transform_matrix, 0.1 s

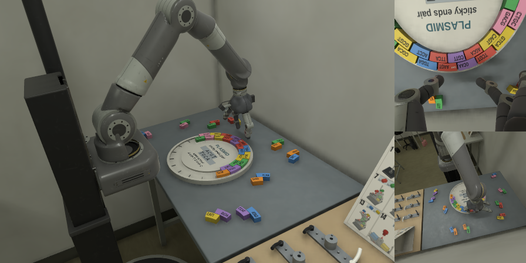R 617 106 82, 6 2 -100, 15 99 3, 73, tips 0 -49 176, 30 125 157, 0 47 178, -30 125 157. Base. Camera -65 -889 720, 37 80 -47, 88 -46 -9
matrix: -0.987 0.151 0.061 0.617 0.152 0.988 0.018 0.106 -0.057 0.027 -0.998 0.082; gripper: 0.073; thumb: 0.000 -0.049 0.176; index: 0.030 0.125 0.157; middle: 0.000 0.047 0.178; ring: -0.030 0.125 0.157
base: 0.000 0.000 0.000

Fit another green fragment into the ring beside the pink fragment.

matrix: -0.992 0.117 0.043 0.663 0.118 0.993 0.019 0.065 -0.040 0.024 -0.999 0.081; thumb: 0.000 -0.050 0.176; index: 0.030 0.124 0.157
